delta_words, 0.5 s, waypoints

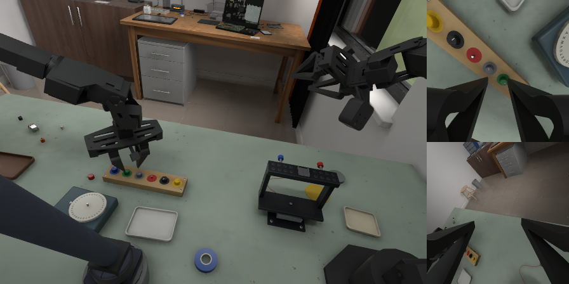R 226 214 508, -54 55 64, 83 49 27, 66. L -161 412 411, -6 99 14, -87 2 -50, 28. Camera 467, 5 62 78, 100 -9 0

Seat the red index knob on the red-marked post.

R right 0 tipaway 0 L left 101 down 8 away 2 tipnear 8 ccw 9 tipright 5
